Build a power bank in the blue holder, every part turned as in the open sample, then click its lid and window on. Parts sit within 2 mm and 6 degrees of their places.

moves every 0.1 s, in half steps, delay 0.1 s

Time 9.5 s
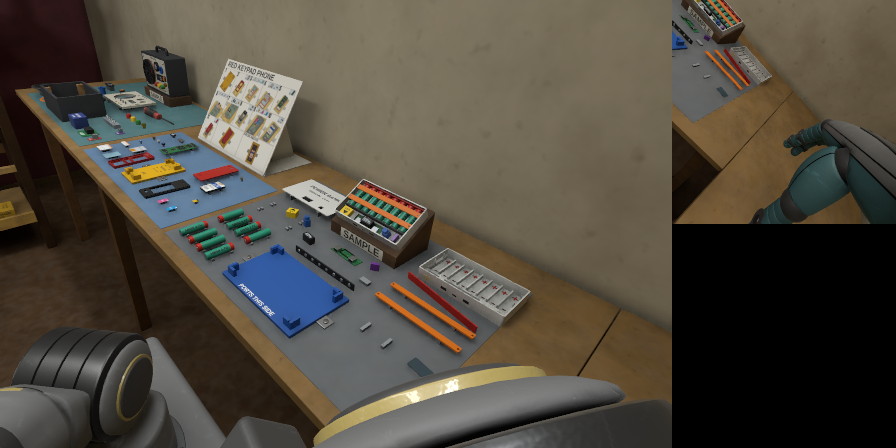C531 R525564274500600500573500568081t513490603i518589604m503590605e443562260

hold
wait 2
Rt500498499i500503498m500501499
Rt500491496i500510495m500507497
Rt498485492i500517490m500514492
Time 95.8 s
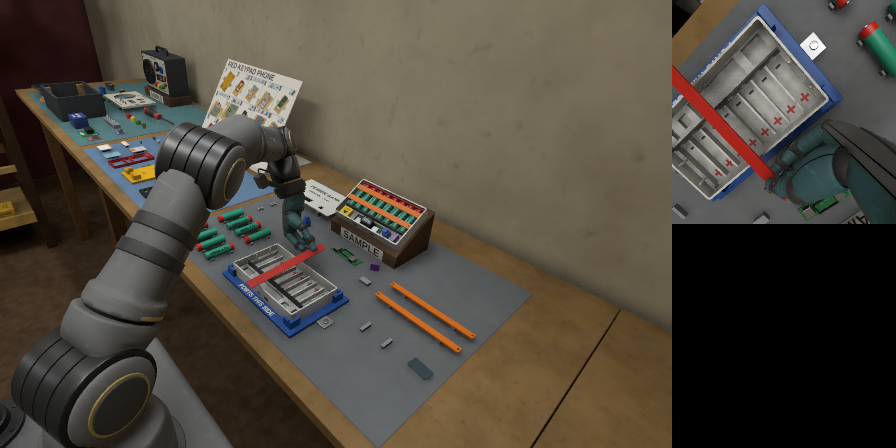C531 R494611413563542434471591530000t513533605i517545605m503545605e462549363

hold
hold
hold
R499488498504494505500
R496478498511486509500
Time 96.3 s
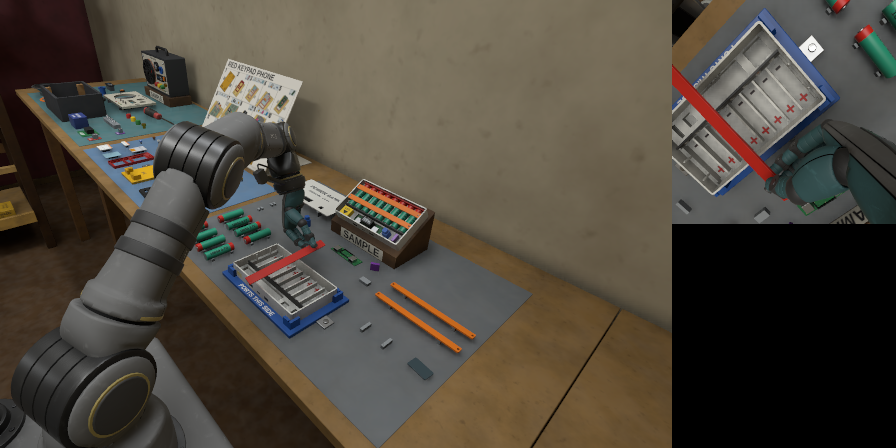C531 R494610413563542434471591530000t513533605i517545605m503545605e462549363

R493472498520474520500
R490476498526464531500
R487480498528454539500
R486486499529450544500
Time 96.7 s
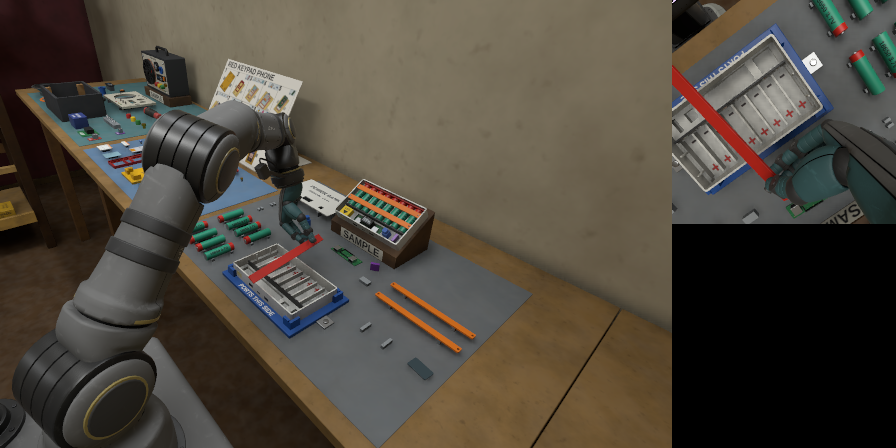C531 R492607413566554447458584534000t513533605i517545605m503545605e462543356

R486488499526446546500
R486492499523446549500t500510497i500494498m500498500
R487494500517444551500
R488496502513444552500
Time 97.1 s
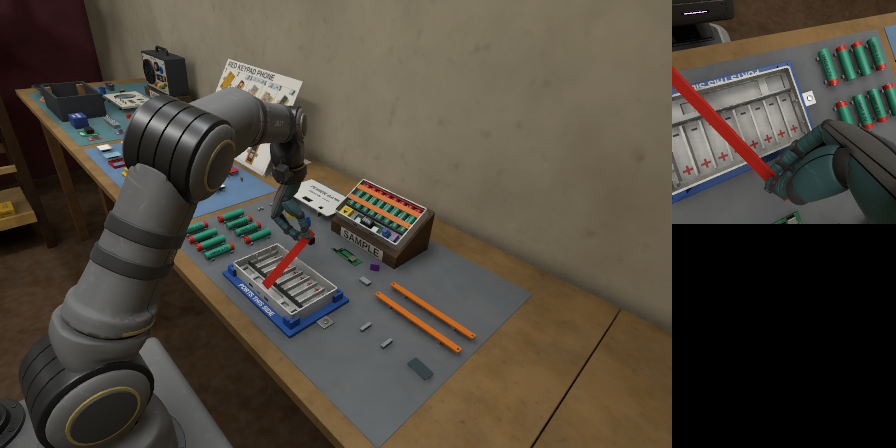C531 R489605414559578478427563527000t513533605i518545605m503545605e464537346

R490498503508442550500
R490500503504442551500
R488502505500440550500
R487506506495438546500
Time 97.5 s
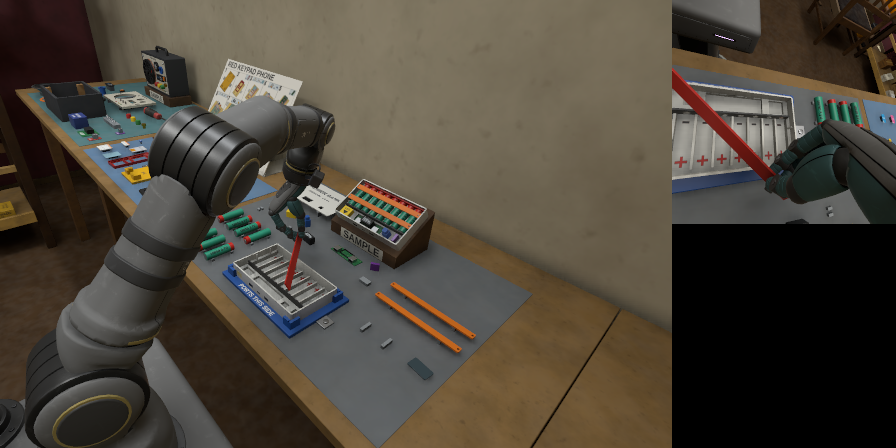C531 R486605415536593501407536501000t513533605i518545606m503546606e471540344

R486508509491436542500m501496498
R484510509490436537500
R484512509489434527500
R482516507491436518500
